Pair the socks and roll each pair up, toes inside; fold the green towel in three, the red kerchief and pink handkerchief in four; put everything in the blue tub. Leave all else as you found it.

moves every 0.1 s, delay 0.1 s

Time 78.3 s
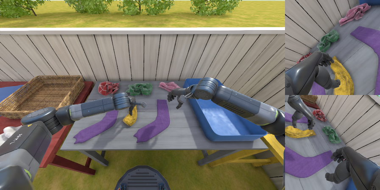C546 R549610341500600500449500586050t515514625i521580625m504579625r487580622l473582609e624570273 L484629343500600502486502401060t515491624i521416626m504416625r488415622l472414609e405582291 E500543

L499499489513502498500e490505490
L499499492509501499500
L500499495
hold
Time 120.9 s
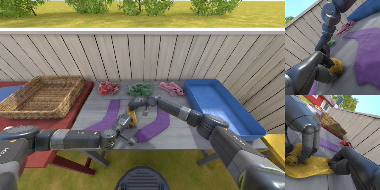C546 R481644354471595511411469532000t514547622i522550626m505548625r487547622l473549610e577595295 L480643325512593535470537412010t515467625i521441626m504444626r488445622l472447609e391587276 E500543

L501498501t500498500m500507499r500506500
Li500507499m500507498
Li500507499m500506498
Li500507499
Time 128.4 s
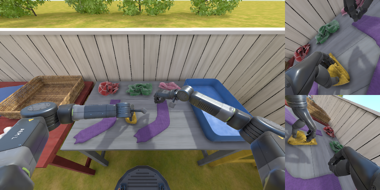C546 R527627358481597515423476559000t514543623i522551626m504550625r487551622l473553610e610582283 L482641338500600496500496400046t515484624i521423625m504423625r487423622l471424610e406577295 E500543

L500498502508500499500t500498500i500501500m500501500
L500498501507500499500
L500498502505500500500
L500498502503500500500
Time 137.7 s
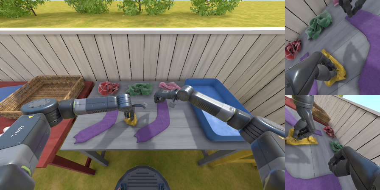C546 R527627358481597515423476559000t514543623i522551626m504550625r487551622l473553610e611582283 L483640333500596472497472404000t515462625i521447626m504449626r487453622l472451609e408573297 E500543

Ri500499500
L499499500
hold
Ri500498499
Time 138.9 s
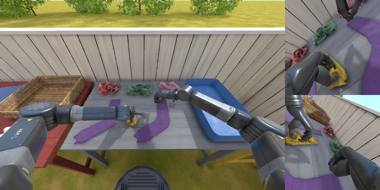C546 R527627358481597515423476559000t514543623i522551626m504550625r487551622l473553610e611582283 L483642335500600497493497400031t515476624i521430625m504431625r487431622l472431610e405576294 E500543

L500498501510500499500t500505500r500499500
L500498501508500500500
L500498501506500500500t500500501
L500498501t500498500
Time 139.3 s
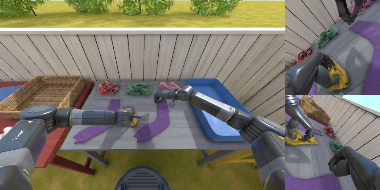C546 R527627358481597515423476559000t514542623i522551626m504550625r487551622l473553610e611582283 L484641336501600509493509401037t515482624i521430625m504430625r487430621l473428609e405578293 E500543

L499499501t500497500
Lt500496500
Lt500496500
Lt500496500
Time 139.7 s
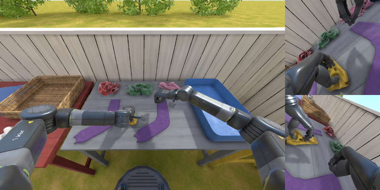C546 R527627358481597515423476559000t514542623i522551626m504550625r487551622l473553610e610582283 L484641336501599510493511401034t515479624i521430625m504430625r487430621l473428609e405579293 E500543

Lt500496500
hold
hold
Ri500498499
Lt500502500i500497500m500497500r500497500l500497500
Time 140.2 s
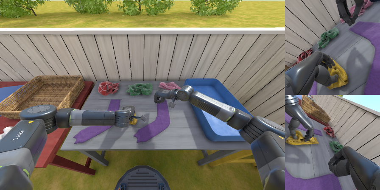C546 R527627358481597515423476559000t514542623i522551626m504550625r487551622l473553610e610582283 L483641336501599511493511401030t515475624i521430625m504430625r487430621l473428609e404578293 E500543

L500497499502500500500t500510500i500492500m500492500r500492500l500491500
L500494499503500500500t500514500i500490500m500490500r500490500l500489500
L499491498504500499500t500514500m500492500r500492500
L499488498506501499500t501510500e496495499
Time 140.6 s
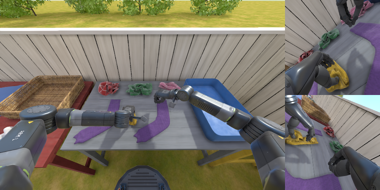C546 R527627358481597515423476559000t514543623i522551625m504550625r487551622l473553610e610582283 L484640336501599513493513401044t515482624i521424625m504424625r487423622l473421610e404579293 E500543

L499489496505502500500t500502500
L498492493503502500500t500498500
L497496490t500496500
L497497489499501500500
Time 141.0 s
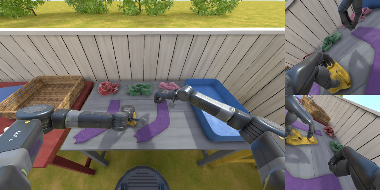C546 R527627358481597515423476559000t514543623i522551625m504550625r487551622l473553610e610583283 L483636335502598519491519402054t515489624i521420625m504420625r487419622l473417609e403577292 E500543

L497498488498502500500
L498498488
L498499487498501500500
L497499487498501500500
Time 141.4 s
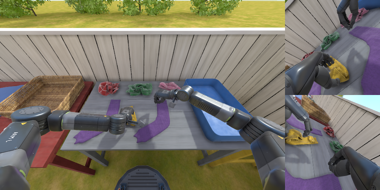C546 R527627358481597515423476559000t514543623i522551625m504550625r487551622l473553610e610583283 L482636330502599517489517402053t515487624i521420625m504420625r487419622l473417609e400577291 E500543

L497499488499502500500
L497501489499503500500
L498505491501503500500
L498509494502503500500e497503497
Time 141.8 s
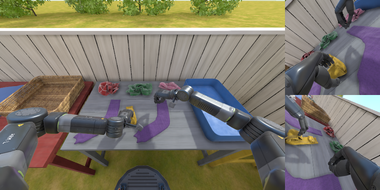C546 R527627358481597515423476559000t514543623i522551625m504550625r487551622l473553610e610583283 L481636326503599515486515402053t515487624i521420625m504420625r487419622l473417609e398577289 E500543

L499512497503502500500e499505497
L499511499505501499500e500507496
L500509498504500499500
L500506498503500499500
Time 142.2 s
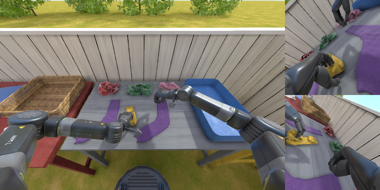C546 R527627358481597515423476559000t514543623i522551625m504550625r487551622l473553610e610582283 L481641325504598521484521404053t515487624i521420625m504420625r487419622l473417609e398580287 E500543

hold
hold
Rt501502500
Ri499497500
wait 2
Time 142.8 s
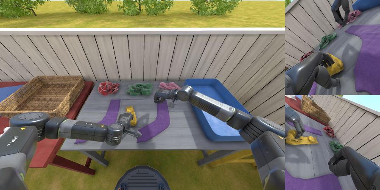C546 R527627358481597515423476559000t514543623i522552626m504550625r487551622l473553610e610583283 L481642325504597522484523404053t515487624i521420625m504420625r487419622l473417609e398581287 E500543

L500500500502500500500t500497500i500503500m500503500r500503500l500502500
Ri500497499 L500500501504500500500t500495500i500505500m500505500r500505500l500504500
L500500501504500500500i500505500m500505500r500505500
L500500501t500496500i500505500m500505500r500505500l500504500
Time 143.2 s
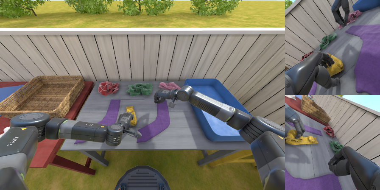C546 R527627358481597515423476559000t514543623i521551626m504550626r487551622l473553610e610583284 L481642325504597525484525405048t515485624i521422625m504422625r487422622l473419609e398582286 E500543

L500500501502500499500t500496500i500505500m500505500r500505500l500504500
L500500501503500499500t500496500i500505500m500505500r500505500l500504500
L500500501503500499500t499496500i500505500m500505500r500505500l500504500
L500499501503500500500t499496500i500505500m500505500r500505500l500504500
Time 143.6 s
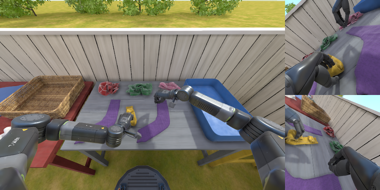C546 R527627358481597515423476559000t514543623i522551626m504550626r487551622l473553610e610583283 L481643326505596528484529406037t516480624i521429625m504428625r487428622l473424609e398583286 E500543

L501500501503500500500t500496500i500505500m500505500r500505500l500504500
L501500501504500499500t500496500i500505500m500505500r500505500l500505500
L500500501505500499500t500496500i500505500m500505500r500505500l500505500
L500500501506500499500t500496500i500506500m500505500r500505500l500505500
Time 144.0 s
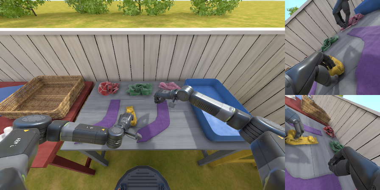C546 R527627358481597515423476559000t514543623i522551626m504550626r487551622l473553610e610583284 L481643327505594533484533407026t515476624i521434626m504434625r487434622l472429609e398584285 E500543

Rt500502499 L500500501507500499500t500496500i500506500m500505500r500505500l500505500
L500501501508500498500t500495500i500506500m500505500r500505500l500505500
L500501500509500498500t500495500i500506500m500506500r500505500l500506500
L500501500510500498500t500495500i500506500m500506500r500505500l500506500e502508496
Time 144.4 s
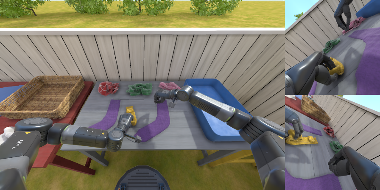C546 R527627358481597515423476559000t514543623i522551626m504550626r487551622l473553610e610583284 L482643328507591542485542411015t515471624i521441626m504440626r487440622l472435609e398587284 E500543

L500501500509500498500t500495500i500507499m500506499r500505500l500506500
L500500501507500499500t500495500i500508499m500506499r500505500l500506500
L500500501504500500500t500494499i500508498m500507499r500505500l500506500
Lt500498499i499508498r500506500l500506500
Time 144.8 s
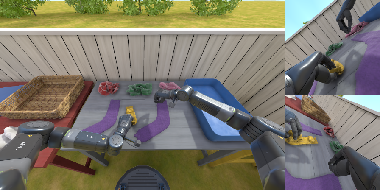C546 R527627358481597515423476559000t514543623i522551626m504550626r487551622l473553610e610583284 L482643329509585553486553417008t515468625i522445627m504445626r487446622l472443610e399590282 E500543

Li499505499m500507499r500506500l501506500
Lt501489497i499507497m500504497
Lt502475492i498514495m501507496
Lt504463485i498519491m501509494
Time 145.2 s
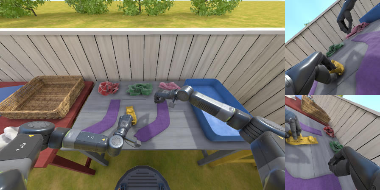C546 R527627358481597515423476559000t514543623i522551626m504550626r487551622l473553610e610583284 L482643330509584554486555417006t515469625i521448626m503448627r487452622l472450610e399590282 E500543

Lt505461482i498521490m501511494
Lt505462482
Li498524489m502512494
Lt505463482m502513494
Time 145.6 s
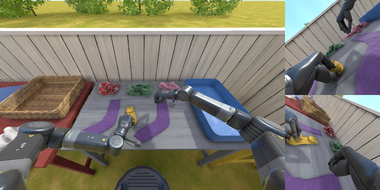C546 R527627358481597515423476559000t514543623i522551626m504550626r487551622l473553610e610583284 L482643329509584554486554417004t515466625i521446627m503447626r487453622l473451610e399590282 E500543

hold
L500498500497499500500
L500496501493498501500t504463482i497525489
L500494503488498501500
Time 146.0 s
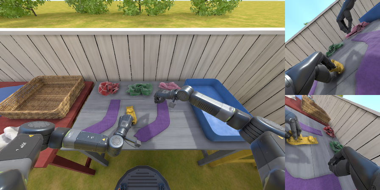C546 R527627358481597515423476559000t514543623i522551626m504550626r487551622l473553610e610583284 L482643329509585552486553416004t515465625i521446627m504447627r487453622l473451610e399590282 E500543

L500493504485497502500t504462482m501514493e502485512
L500492504484497502500e503483514
L501491504484497502500i496524489e504483513
L500492505483497502500t505460481
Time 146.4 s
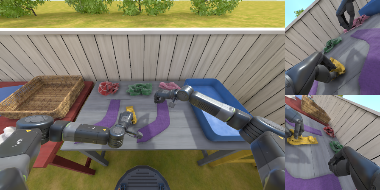C546 R527627358481597515423476559000t514543623i522551626m504550626r487551622l473553610e610582283 L482641330505594535489535407003t515466625i522448626m502448626r487453622l473451610e399584286 E500543

L500492506483496502500
L499493506483495501500
L499493507484495501500m504512494
L500493509484495501500
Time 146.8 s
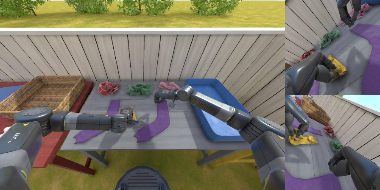C546 R527627358481597515423476559000t514543623i522551626m504550626r487551622l473553610e610582283 L482638332502599512494512401003t515467625i522449626m501449626r487453622l473451610e401579291 E500543

L500494510484495501500
L499495510483495501500i496523489m498513493e510487511
L499496510483495500500
L499497511484495500500
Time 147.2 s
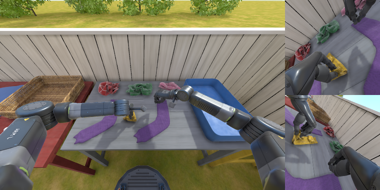C546 R527627358481597515423476559000t514543623i522551626m504550626r487551622l473553610e610582283 L481636335500599488501488401003t516467626i522449626m509449627r487453622l473451610e405574295 E500543

L499499511484496500500
L498501511484496499500
L498502512484495498500
L498503513484495499500
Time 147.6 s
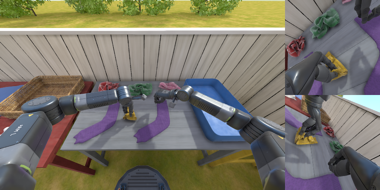C546 R527627358481597515423476559000t514543623i522551626m504550626r487551622l473553610e610582283 L481636339503594465507465407003t515467626i522450626m509449627r487453622l473451610e410572298 E500543

L498504513485496499500
L499504511487497499500
L499503508491497499500
L499501503495499500500
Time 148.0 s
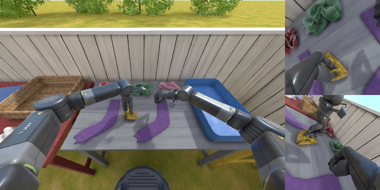C546 R527627358481597515423476559000t514543623i522551626m504550626r487551622l473553610e610582283 L481638344507583445511445417003t515467626i522450626m509449627r487453622l473451610e417573301 E500543

hold
L499499499
hold
hold
hold
